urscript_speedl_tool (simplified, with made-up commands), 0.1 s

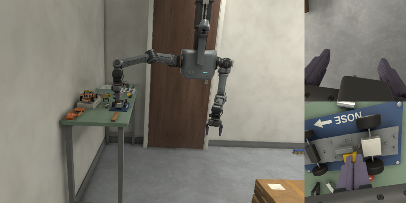R -263 404 1599, 0 99 10, 2 10 -99, 6. L 529 642 1542, 0 100 0, -100 0 6, 94. Base. Camera 1325, 1 25 97, 100 -5 0

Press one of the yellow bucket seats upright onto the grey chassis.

right: speedl(in_tool([0.002, 0.009, 0.018, 0.00, 0.00, 0.00]), a=5)
right: rq_move(255)
left: speedl(in_tool([0.000, 0.000, 0.000, 0.00, 0.00, 0.00]), a=5)
left: rq_move(0)
set_base([0.000, 0.000, 0.00])
